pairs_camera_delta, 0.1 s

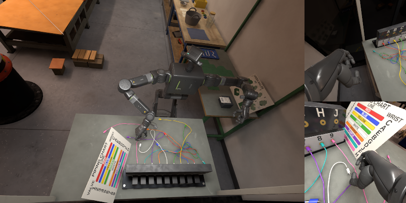R -87 309 1145, 4 79 61, -85 34 -39, 14, tips 17 27 106, 17 67 108, 6 43 74, -10 40 66, -22 39 60. L 659 142 1121, -49 56 67, -20 -82 53, 14, tips 17 -27 106, 17 -68 108, 6 -44 74, -10 -41 66, -21 -39 60. Base. Camera 2057, 15 -56 -81

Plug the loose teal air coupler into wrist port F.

R: position x=+0 y=+0 z=+0 rotation rx=+0.1 ry=+0.0 rz=+0.0 grip=+1 thumb thumb_x=+0 thumb_y=+0 thumb_z=+0 index index_x=+0 index_y=+0 index_z=+0 middle middle_x=+0 middle_y=+0 middle_z=+0 ring ring_x=+0 ring_y=+0 ring_z=+0 little little_x=+0 little_y=+0 little_z=+0 | L: position x=+0 y=+0 z=+0 grip=+1 thumb thumb_x=+0 thumb_y=+0 thumb_z=+0 index index_x=+0 index_y=+0 index_z=+0 middle middle_x=+0 middle_y=+0 middle_z=+0 ring ring_x=+0 ring_y=+0 ring_z=-1 little little_x=+0 little_y=+0 little_z=-1 | base forward=+0 left=+0 turn_left=+0.1
